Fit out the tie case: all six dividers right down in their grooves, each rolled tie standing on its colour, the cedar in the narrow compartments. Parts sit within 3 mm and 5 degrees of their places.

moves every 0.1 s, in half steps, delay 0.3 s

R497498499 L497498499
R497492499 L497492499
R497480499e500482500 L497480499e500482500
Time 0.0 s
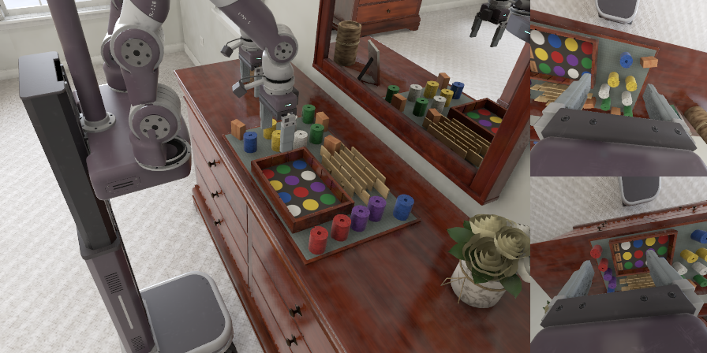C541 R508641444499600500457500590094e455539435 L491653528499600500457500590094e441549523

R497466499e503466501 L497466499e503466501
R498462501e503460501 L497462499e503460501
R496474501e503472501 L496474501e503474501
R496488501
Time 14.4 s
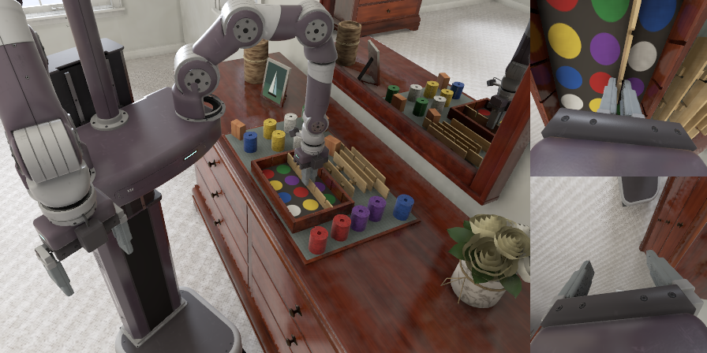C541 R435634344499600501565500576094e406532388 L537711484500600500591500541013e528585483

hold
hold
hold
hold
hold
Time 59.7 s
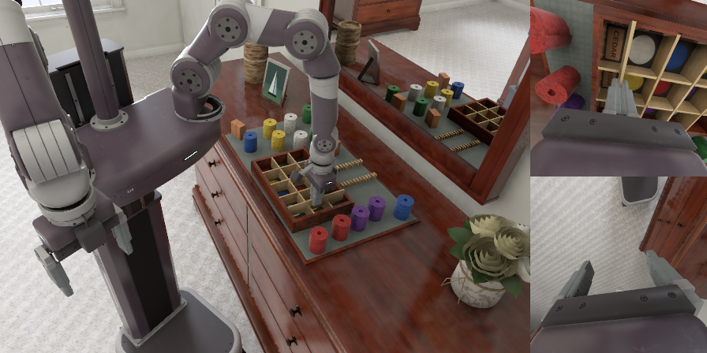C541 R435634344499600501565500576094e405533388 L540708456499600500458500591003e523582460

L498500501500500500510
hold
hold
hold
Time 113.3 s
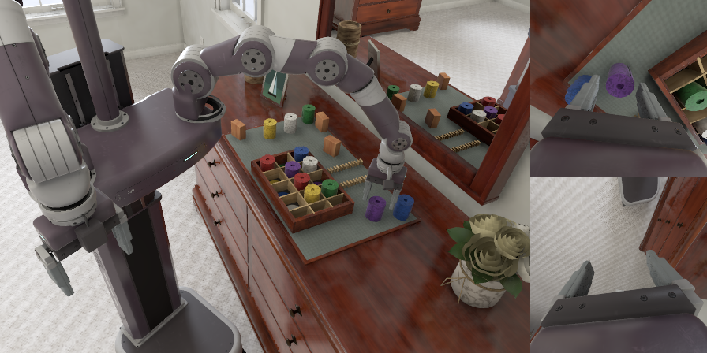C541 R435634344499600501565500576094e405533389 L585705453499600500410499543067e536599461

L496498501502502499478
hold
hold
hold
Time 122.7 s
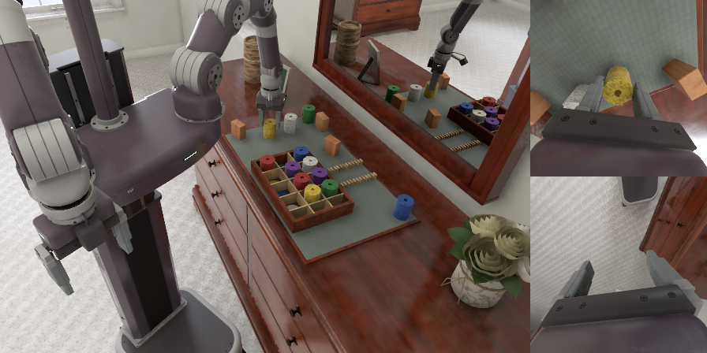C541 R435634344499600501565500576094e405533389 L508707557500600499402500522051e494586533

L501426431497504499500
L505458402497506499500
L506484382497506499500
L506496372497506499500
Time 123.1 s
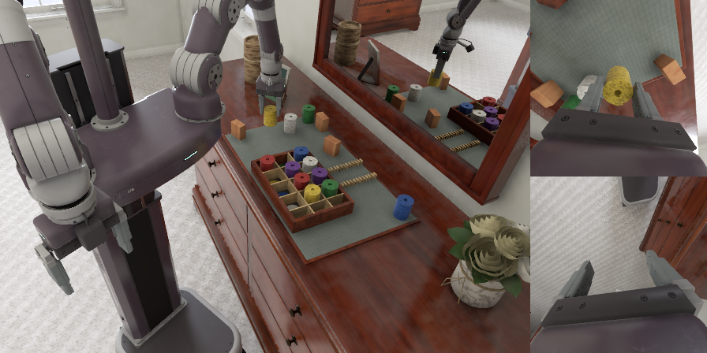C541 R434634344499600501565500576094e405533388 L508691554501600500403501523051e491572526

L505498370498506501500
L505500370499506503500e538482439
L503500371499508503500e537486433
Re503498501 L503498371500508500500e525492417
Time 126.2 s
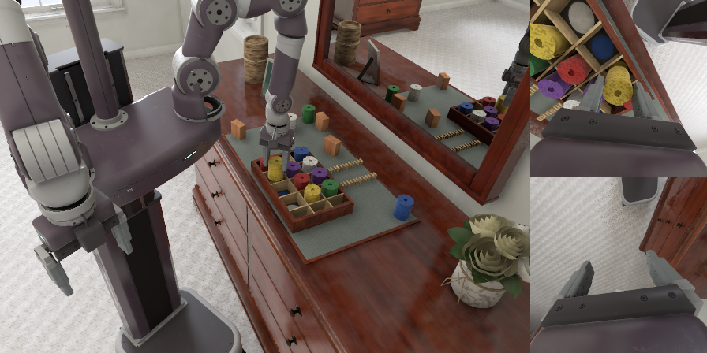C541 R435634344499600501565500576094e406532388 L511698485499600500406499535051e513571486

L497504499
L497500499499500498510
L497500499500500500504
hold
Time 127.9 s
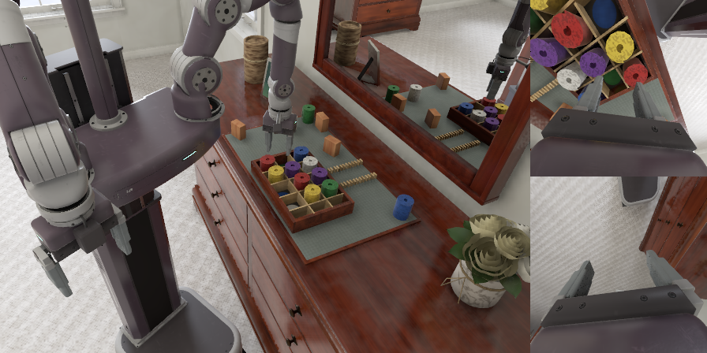C541 R434634344499600501565500576094e406532388 L514693503500600499404501528056e509566499

L526494630500484500503
L525494628501486497500
L523498625501486497500
L525498624502486499500
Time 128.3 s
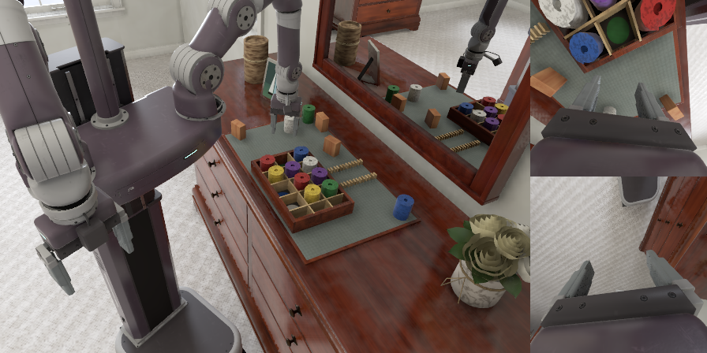C541 R435634344499600501565500576094e405533388 L520693529499600499402499518066e509568516

L523500618502486499500
L518510597502488499500
L512522570503490501500
L504528538
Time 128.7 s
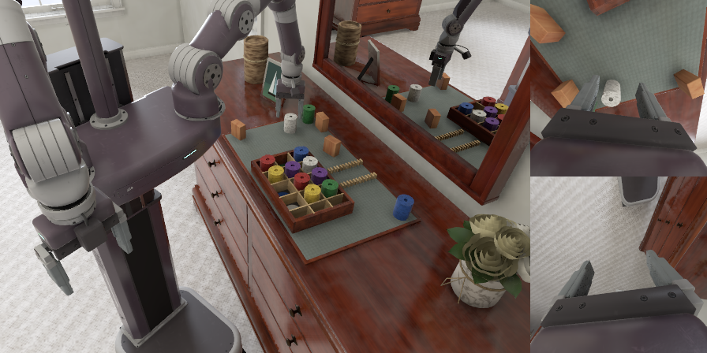C541 R434634344499600501565500576094e405533388 L526693555500600498400500508066e504574527

L501528516
L501518504502500499500
hold
hold
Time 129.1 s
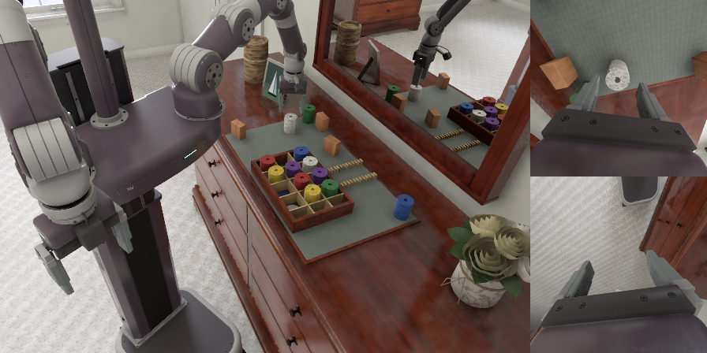C541 R435634344499600501565500576094e405533388 L528698567500600499400500502066e503585533

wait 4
L499498496
hold
hold
hold
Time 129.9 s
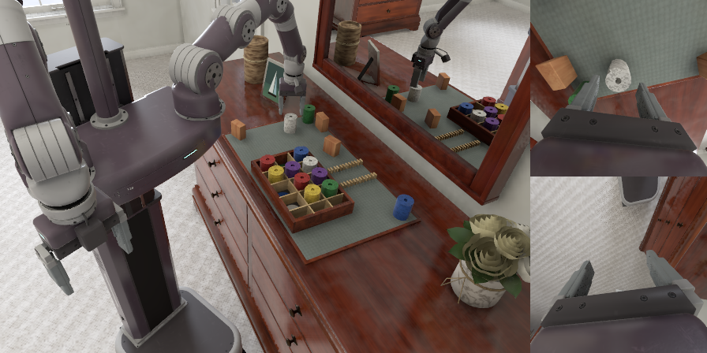C541 R435634344499600501565500576094e405533388 L528700568500600499400500502066e503587534

L501514497
L501530494
L499538496
L500532500
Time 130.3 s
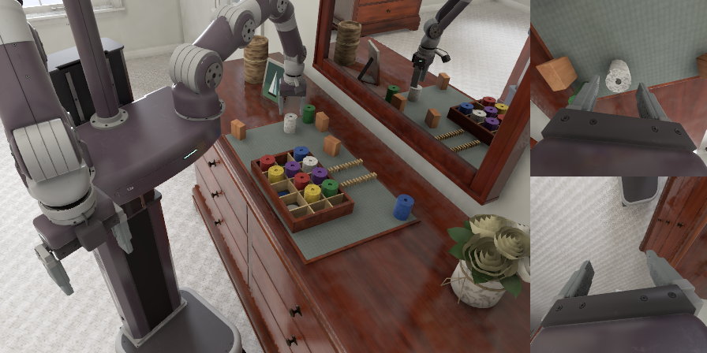C541 R435634344499600501565500576094e405533388 L528700568500600499400500502066e503587534

L499518498
hold
L499498498
L499498498500500500478
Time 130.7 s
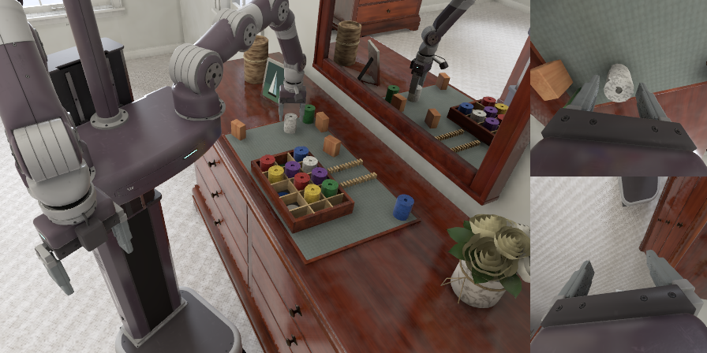C541 R435634344499600501565500576094e405533388 L528707567500600499400500502066e504593535

hold
hold
hold
hold
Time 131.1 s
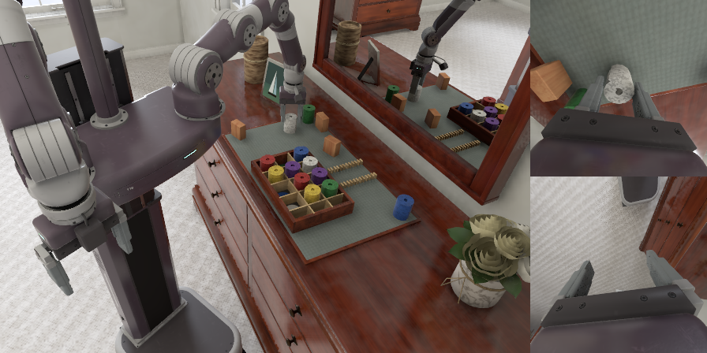C541 R434634344499600501565500576094e405533388 L528708567500600499400500502051e505594535

L499498498502500499490
hold
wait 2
L499480498
L499458498
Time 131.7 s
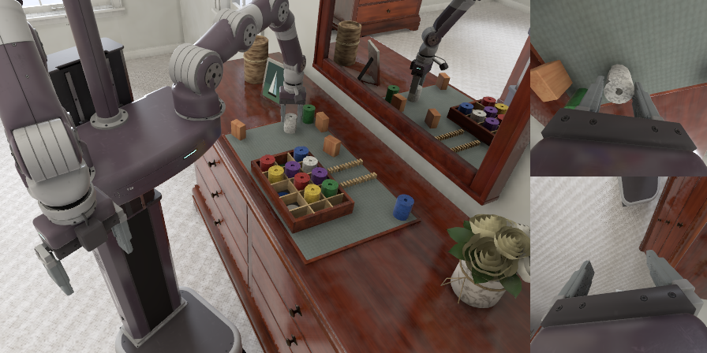C541 R435634344499600501565500576094e405533388 L528708567500600500400500502051e505593535

L499422498
L498398489
L496408452498504501500
L495436409497508502500
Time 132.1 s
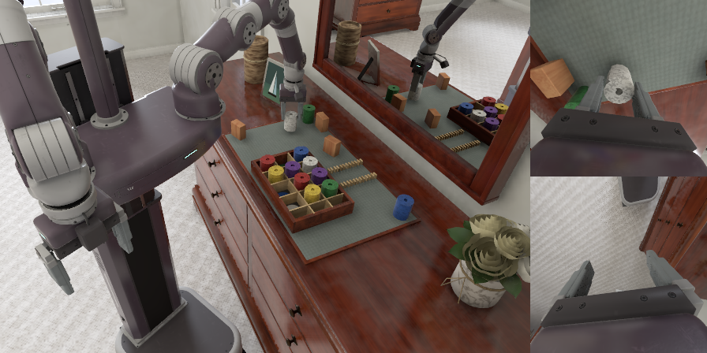C541 R435634344499600501565500576094e405533388 L529704567500600500400500502051e504590534

L494468378495510503500
L495488365495512503500
L494498361493512505500
L493498359493512505500
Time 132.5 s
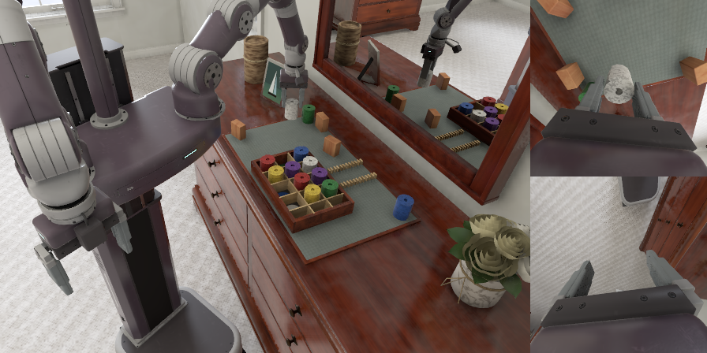C541 R434634344499600501565500576094e405533388 L528687558500600500400500505051e503573527

L493498359494512502500
L493498359496512501500
L491500360498512501500
L491500360500512500500
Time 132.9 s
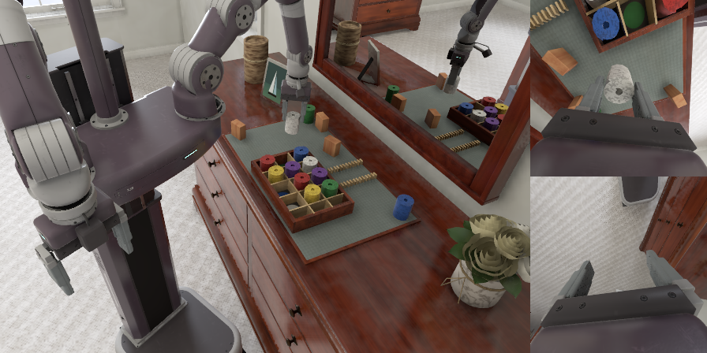C541 R435634344499600501565500576094e405533388 L527685531497600497401498513051e508564514

L492498362501512502500
L492498362501512502500
L495498362500512500500
L495496365502512499500
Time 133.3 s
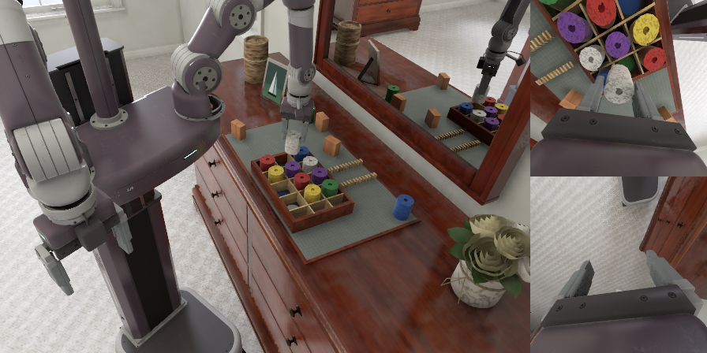C541 R435634344499600501565500576094e405533388 L525685503496600497402497522051e514560498

L496496374502512496500
L499498389501510494500
L503504423498506494500
L503512454
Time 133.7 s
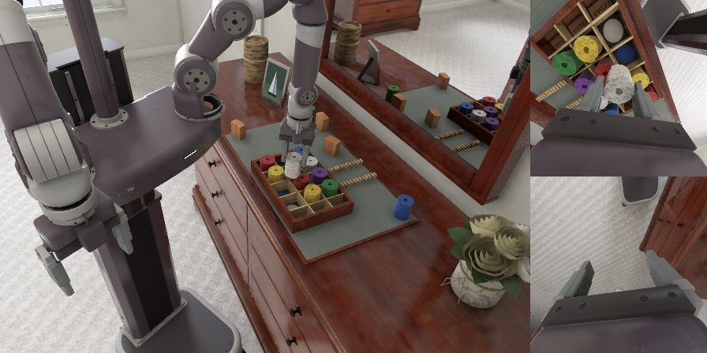C541 R435634344499600501565500576094e405533388 L523686475496600500405496530051e520559475

L502508482
L502502496499500498500
hold
hold
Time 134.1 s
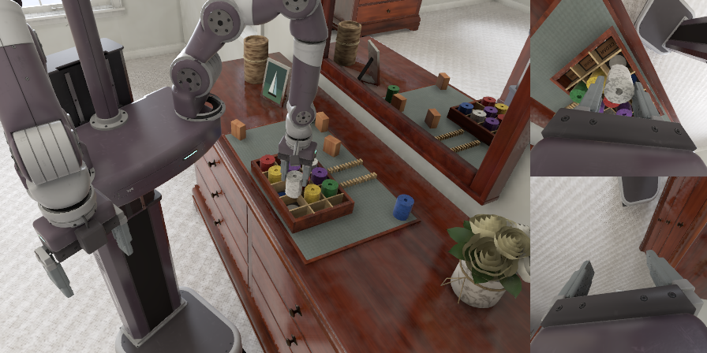C541 R435634343499600501565500576094e405533388 L523688458500600501406499535051e517561460

L497498499
hold
hold
hold
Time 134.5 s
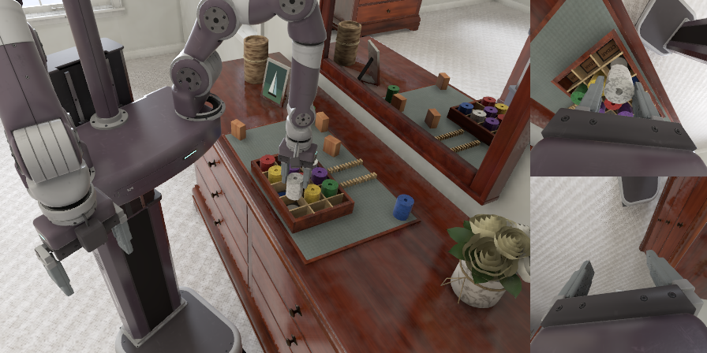C541 R435634344499600501565500576094e405533388 L523688457500600500406500535051e516562459

hold
hold
L499498503
hold
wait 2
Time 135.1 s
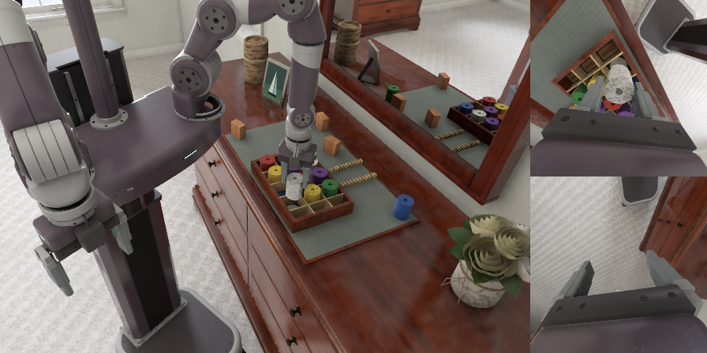C541 R435634344499600501565500576094e405533388 L523688457500600500406500535051e516562459

L498514501
L500530500
L500546500
L500556500
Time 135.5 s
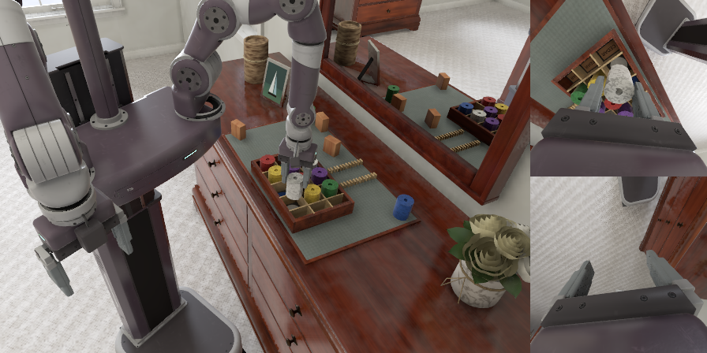C541 R435634344499600501565500576094e405533388 L523688457500600500406500535051e516562459

L498556501
Re500502500 L498548501e491552504
L498532501
L498516501
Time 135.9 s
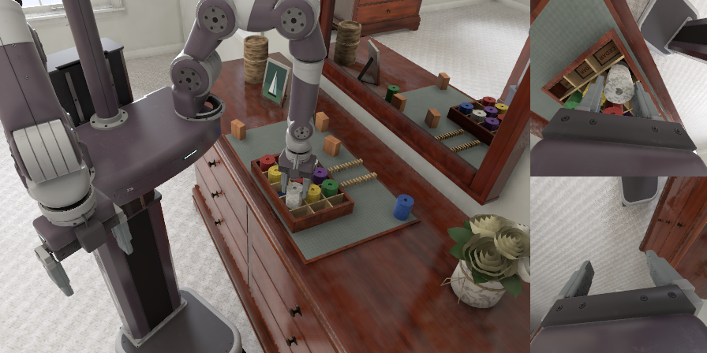C541 R435634344499600501565500576094e405533388 L524699457500600501406500535051e517571459

L498504501
L498500501500500500510
L498500501500502500504
hold
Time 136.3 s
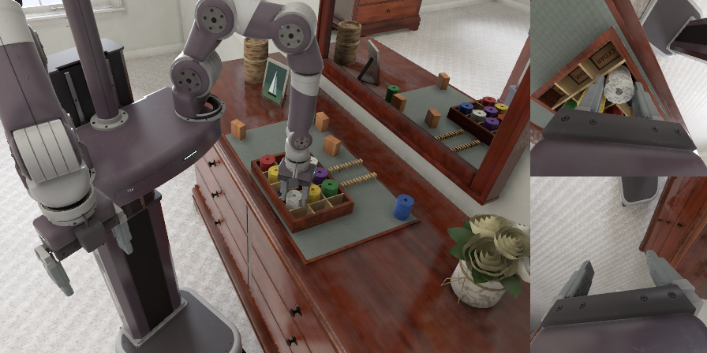C541 R435634344499600501565500576094e405533388 L524705457500600500406500535051e516579459

hold
hold
hold
L497456499
L504418499499504498500
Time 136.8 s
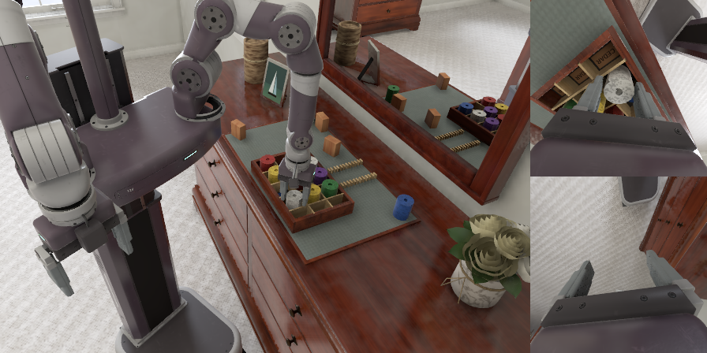C541 R435634344499600501565500576094e405533388 L524706457500600500406500535055e516579459

L540426499495528496500
L582462499494554495500
L612486500496572491500
L625494501499578488504
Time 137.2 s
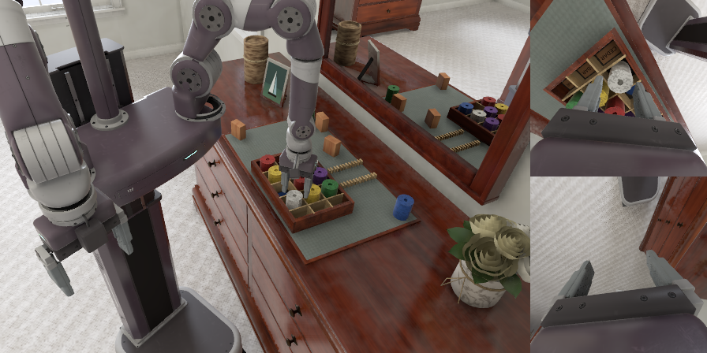C541 R435634344499600501565500576094e405533388 L525695457501600500408501538055e515571460

L628498502505580487500
L626498500509580484506
L624496500511580485500
L624496500510580486504
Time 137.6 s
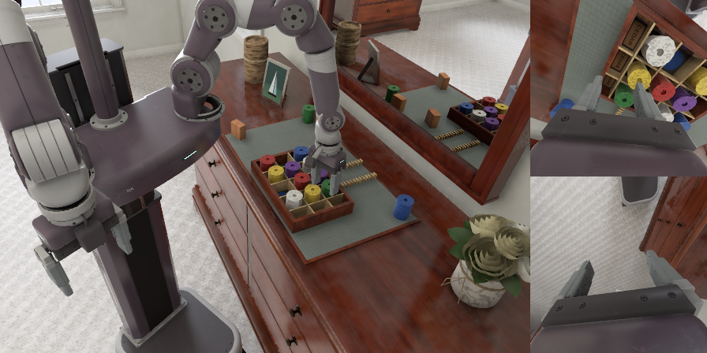C541 R435634344499600501565500576094e405533388 L548693457506600495439507579059e517571464

L624496500505580487500
L624498500504580488500
L624498500504580488500
L615500498504576488500
